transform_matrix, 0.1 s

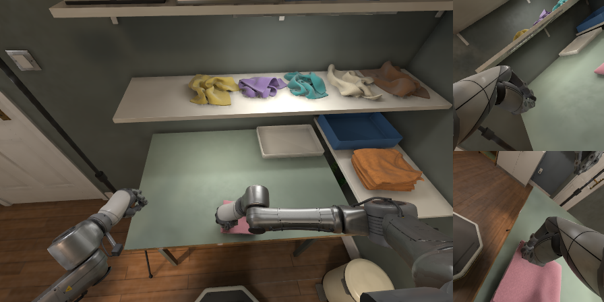R 410 -27 828, 0 -8 -100, 10 99 -8, 0, tips 18 45 134, 25 54 136, 7 53 135, -11 51 132. L 451 275 982, 40 -14 -91, -85 30 -42, 0, tips 18 -46 133, 25 -55 136, 6 -53 134, -12 -55 131. Base. Camera 130 -3 1624, 65 -4 -76, -6 -100 0
right matrix: -0.995 0.100 -0.002 0.410 0.100 0.992 -0.081 -0.027 -0.006 -0.080 -0.997 0.828; gripper: 0.000; thumb: 0.018 0.045 0.134; index: 0.025 0.054 0.136; middle: 0.007 0.053 0.135; ring: -0.011 0.051 0.132
left matrix: -0.333 -0.854 0.400 0.451 -0.943 0.302 -0.142 0.275 0.000 -0.424 -0.906 0.982; gripper: 0.000; thumb: 0.018 -0.046 0.133; index: 0.025 -0.055 0.136; middle: 0.006 -0.053 0.134; ring: -0.012 -0.055 0.131
base: 0.000 0.000 0.000

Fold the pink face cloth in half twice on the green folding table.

right matrix: -0.995 0.101 -0.003 0.410 0.101 0.991 -0.084 -0.028 -0.005 -0.084 -0.996 0.825; thumb: 0.018 0.055 0.130; index: 0.023 0.047 0.133; middle: 0.006 0.050 0.134
left matrix: -0.333 -0.854 0.399 0.451 -0.943 0.302 -0.141 0.275 0.000 -0.423 -0.906 0.983; thumb: 0.019 -0.055 0.130; index: 0.023 -0.048 0.133; middle: 0.006 -0.051 0.133
